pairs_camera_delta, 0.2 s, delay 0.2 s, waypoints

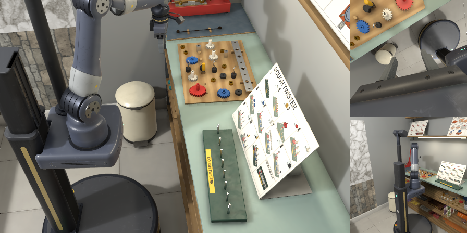R -53 -299 1605, 3 71 71, -9 71 -70, 60. Base. Camera 1162, -2 -70 -71

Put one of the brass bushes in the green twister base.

base forward=+49 left=+90 turn_left=+3.7
